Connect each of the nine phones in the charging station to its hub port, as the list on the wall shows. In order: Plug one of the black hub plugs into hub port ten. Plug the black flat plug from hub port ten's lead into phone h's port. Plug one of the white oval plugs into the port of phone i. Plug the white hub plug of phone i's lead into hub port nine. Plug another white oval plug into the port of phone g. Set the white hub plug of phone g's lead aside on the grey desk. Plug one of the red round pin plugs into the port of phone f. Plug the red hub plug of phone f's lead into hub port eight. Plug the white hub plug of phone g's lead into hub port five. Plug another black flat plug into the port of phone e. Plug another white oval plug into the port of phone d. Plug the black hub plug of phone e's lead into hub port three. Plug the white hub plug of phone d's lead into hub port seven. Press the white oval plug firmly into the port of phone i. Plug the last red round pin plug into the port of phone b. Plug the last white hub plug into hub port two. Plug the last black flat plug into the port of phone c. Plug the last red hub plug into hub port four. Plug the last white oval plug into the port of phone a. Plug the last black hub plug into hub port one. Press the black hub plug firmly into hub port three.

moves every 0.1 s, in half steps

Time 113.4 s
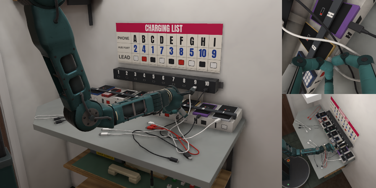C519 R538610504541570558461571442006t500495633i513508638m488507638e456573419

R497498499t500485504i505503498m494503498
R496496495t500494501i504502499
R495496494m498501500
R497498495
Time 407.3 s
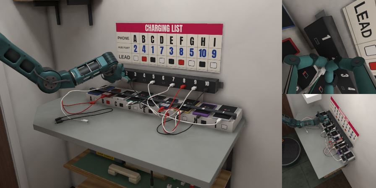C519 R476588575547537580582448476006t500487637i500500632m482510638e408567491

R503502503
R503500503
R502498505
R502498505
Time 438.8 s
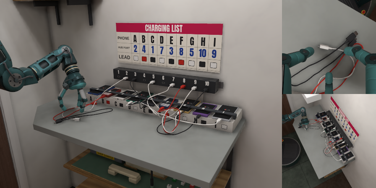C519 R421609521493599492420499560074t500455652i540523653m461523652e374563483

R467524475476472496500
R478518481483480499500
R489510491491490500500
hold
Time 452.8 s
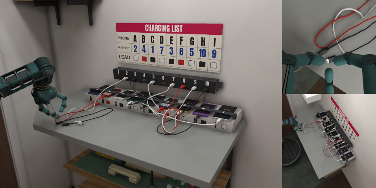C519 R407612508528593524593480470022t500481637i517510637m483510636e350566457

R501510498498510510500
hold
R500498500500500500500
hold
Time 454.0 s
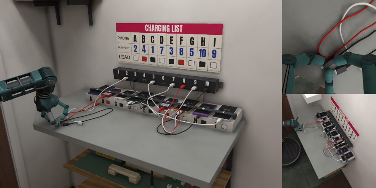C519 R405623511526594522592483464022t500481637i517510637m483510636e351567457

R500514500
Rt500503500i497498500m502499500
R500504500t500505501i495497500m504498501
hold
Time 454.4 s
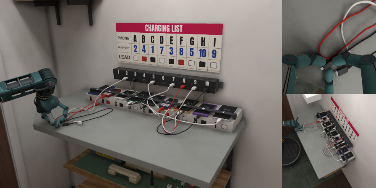C519 R405624511526594523592483464015t500485636i514508637m486508636e351567457

Rt500504501i500500499m504498501
Rt500500499i497498498m502499499
Rt500504497i492495495m507496496
Rt500508494i487493492m511494492
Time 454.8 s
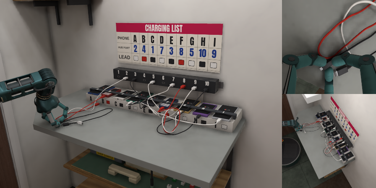C519 R405624511526594523592483464014t500485636i513508637m486508636e351567457

Rt500509494i486492490m512493491
hold
hold
Ri488493491
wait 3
R510494493499502502500
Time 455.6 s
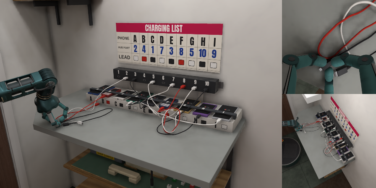C519 R405624511526594523592483464013t500485636i512507636m486508636e351567457

R523484486499504502500
R539476480500508500500
R551474474500510500500
R560474467500512500500t500508495i495497497m511494493
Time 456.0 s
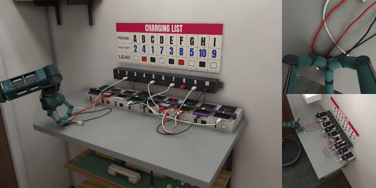C519 R415618506527594521590484459008t500485636i506503632m487508636e354567459

R568478464500512500500t500507496i497498499m509495495
R571488463498512499500t500508495i496498498m510494493
R573498464498514499500m510494494
R573510464498514499500t500508495
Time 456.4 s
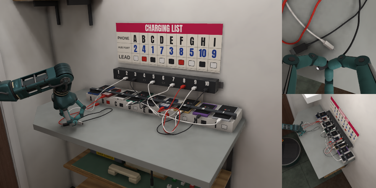C519 R430617498529594518585484450008t500485637i506503633m487508637e363567463

R571518463500514500500
R563524466500512500500m511494493
R554526471498510499500t500510494i494497496m512493491
R542522479499508497500t500511493i493496495m513492490
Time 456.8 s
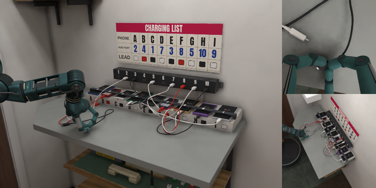C519 R442621492530594516581484444008t500485637i506503633m487508637e374566464

R529516484499506497500m514492490
R515510491t500507495i497499497m509495493
R505506498t500499498i506504500m501499497
R503504499500500500500t500493499i516509505m495503499
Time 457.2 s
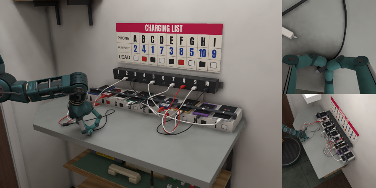C519 R446623490531594515579483442009t500485636i506504632m487508636e377565464

Rt500492500i515509505m494504500
Rt500492501m493504501
Rm496502501
R497502501m497502501
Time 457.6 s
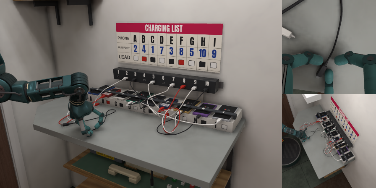C519 R446623490531594515579483442027t500477636i519511636m481511636e377565464

hold
R497502501
hold
Rm499501502
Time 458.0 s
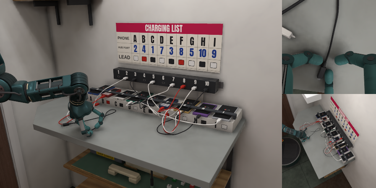C519 R446623490531594515579483442028t500477636i519511636m481511636e377565464

R497500501t500499502
R497498501
R499496502t500500501
hold
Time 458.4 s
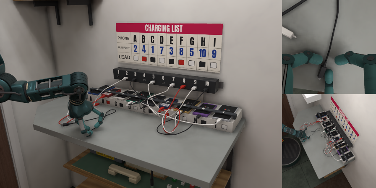C519 R446623490531594515580483442029t500476637i519511636m480512637e377565464

R500498500t500501500
Rt500502499m501500499
hold
R500498500
R500490500
R500480500
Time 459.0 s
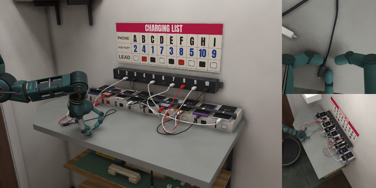C519 R446622490531594515580483442027t500478637i519511636m481511637e377565464

R500468500
R500462500t500502500i498499500m503498500
R501472503499490493500t500502499i497498499m503498499
R503486508498476484500t500502500i498499500m502499500
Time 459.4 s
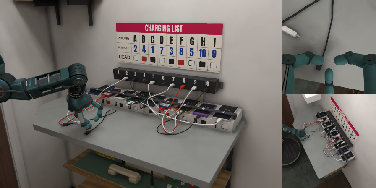C519 R446615490532593516581481444024t500480636i518510636m482510636e377565464

R504492511498462475500t500502499i497498498m503498498
R503490512497450468500t500505497i494496496m507496496
R503490512496442465500t500500501i500500501m500500501
R505488513493438466500t500499501i502501502m498501502
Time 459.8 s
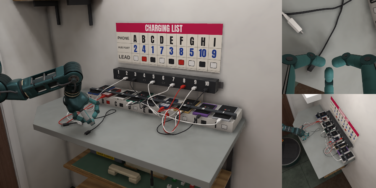C519 R447613493545585527589461475015t500483635i513508634m487508634e373566464

R503490512491434470500
R501490512491434472500
R502492510489432475500
R500494509487432479500
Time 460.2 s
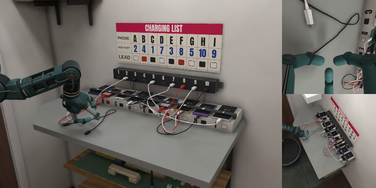C519 R448610496544578545579443522021t500481636i516509636m484510637e372566464

R501498507488432484500
R499500506486430487500
R498500505484430491500
R496502505483430495500
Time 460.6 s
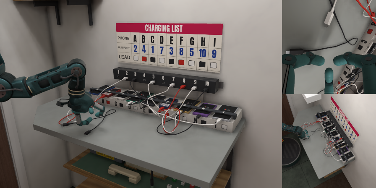C519 R447610497525580555551441562022t500481636i516510636m483510637e378565465

R496502505482430496500
R496500505482430496500
R495500507481430498500
R493500506480430500500
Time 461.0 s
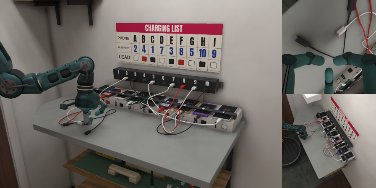C519 R446611498499587550509450586022t500481636i516510636m483510637e385563468

R494498504481430503500
R494498504481430503500
R493500506479430502500
R493500506479430502500
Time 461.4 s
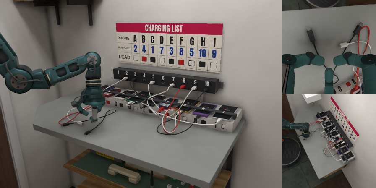C519 R444611498475592530463463585022t500481636i516510636m483510637e390560473

R494500504481430503500
R492500503481430503500
R493500506479432502500
R493500506479432502500
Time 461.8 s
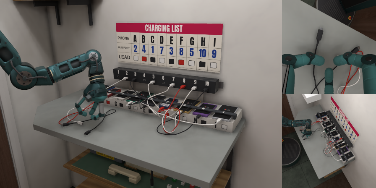C519 R442611498465594499425473560022t500481636i516510636m483510637e391559479

R493500506481432505500
R491502505480432506500
R494502504481440505500
R494502504483450504500
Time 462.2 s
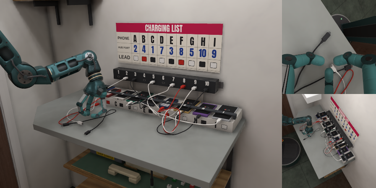C519 R441611499470590468405475521022t500481636i516510636m483510637e388559482

R497500503488462503500
R497500501493474501500
R498500499496486500500
hold
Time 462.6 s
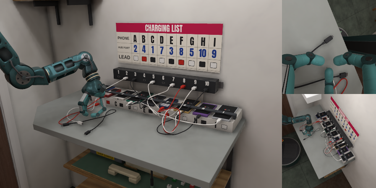C519 R440611499477587456403475502022t500481636i516510636m483510637e385560483

hold
R501504487
R503510473
R502516460
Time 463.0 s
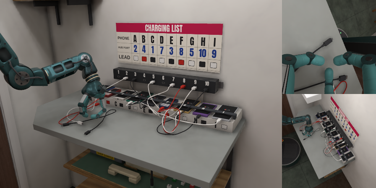C519 R441612496477587456403475502022t500481636i516510636m483510637e385561481

R503520453500502500500
R502528455
R503532464
R502534477
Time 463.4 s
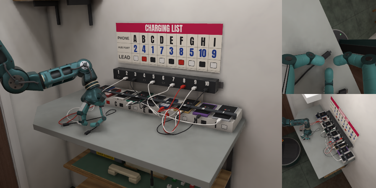C519 R441618487476587456403475503022t500481636i517510636m483510637e382562477

R501530487
R500524496
R501518498t500503500i498499500m503498500
R500510500t500505500i496498500m505497500
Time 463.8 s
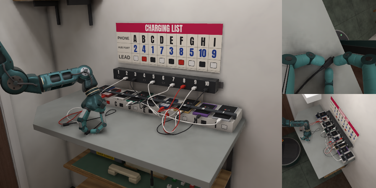C519 R441623485476587456403475503021t500481636i516509636m484509636e382562476

hold
Rt500504500i496497500m504498500
Rt500499500i496497500m500500499
Ri496497500
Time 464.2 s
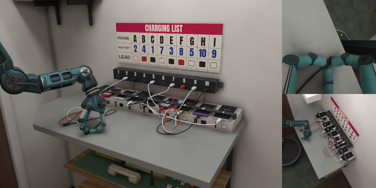C519 R441623485476587456403475502013t500485637i512507637m487508637e382562476

Ri496497500
Ri496497500
Ri495497500m499500501
hold
Ri495497500
Rt500503499i497498498m503498499
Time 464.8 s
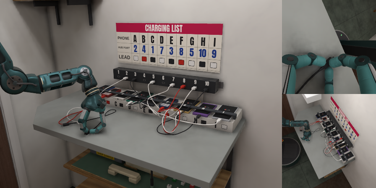C519 R441623485476587456403475503011t500484636i508504637m486508637e382562476

Rt500506497i493496494m508496495
Rt500509494i489493490m512493491
Rt500509494i490494492
hold
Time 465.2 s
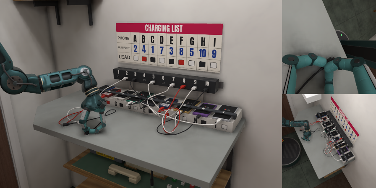C519 R441623485476587456403475502005t500485636i498499629m487508636e382562476

Ri498499499
hold
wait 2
R502498501t500512492i496498497m516491487
R501492503500504500500t500513491i495497496m517490486
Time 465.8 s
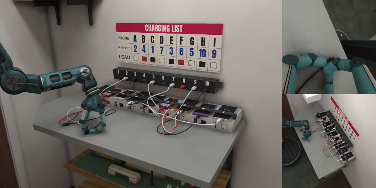C519 R441622485476587456403475503006t500485636i496498627m487508636e382563476

R504480506500512500500t500511492i497498498m515491488
R508470512500522500500t500507495i503502503m511494492
R513460521500534500500t500506496i507504506m508495494
R516454529502546501500
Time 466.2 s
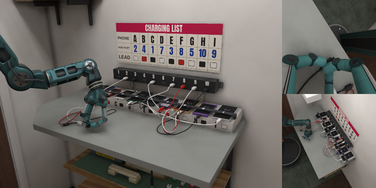C519 R443617487470587461405475518006t500485636i496498628m487508636e387560479

R520456535504552500500i503502503m509495494
R519462537504554500500i502501502m508495494
R517472536506556501500
R516480533505556502500
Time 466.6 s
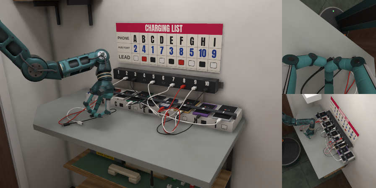C519 R447608497457588482422473557004t500485636i499500630m487508636e399554484

R516486533505554502500
R517490536505554502500
R517494536505554502500
R517494536506556501500
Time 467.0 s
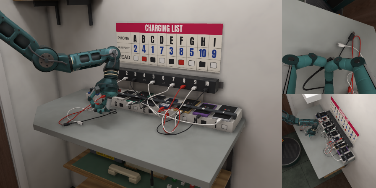C519 R450606505452588505452469582004t500485636i499500631m487508636e409546487

R515496535506556501500
R516498538504556500500
R516500538504556502500
R516502538504554502500
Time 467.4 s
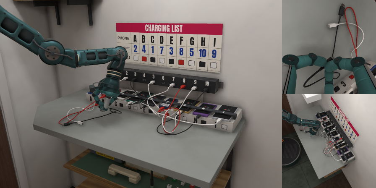C519 R454606514459587527490466594004t500485636i499500631m487508636e416539488

R515502540503556499500i499500500m509495494
R515502540503556499500i500500501m508496494
R514504539504556502500
R514502537504554502500
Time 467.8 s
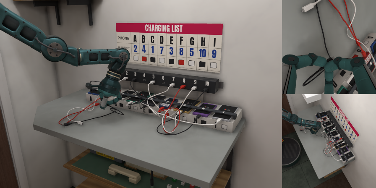C519 R457607523473586543529465589004t500485636i499500631m487508636e419537488

R514502537503554503500
R512502538504556506500
R513500536504556506500i500500499m509495494
R512498533504554506500
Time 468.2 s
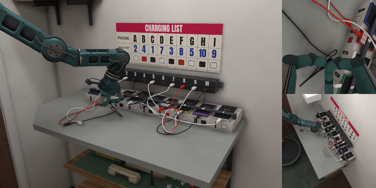C519 R460607531490585552563465569004t500485636i499499630m487508636e419537488

R512496533503554508500t500508494i498499498m511494492
R511496535502556510500t500506496i501501501m508496494
R511496535500556511500
R511498535498554510500
